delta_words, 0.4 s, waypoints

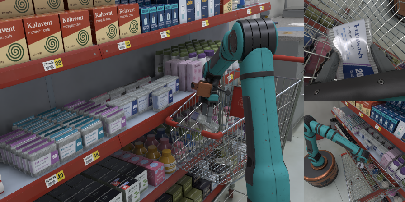R 214 614 1464, -18 97 -14, 19 -11 -98, 63. Camera 1379, -2 33 94, 100 7 0

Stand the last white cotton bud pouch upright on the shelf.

R left 28 up 45 near 35 tipnear 12 cw 15 tipleft 8 close 1
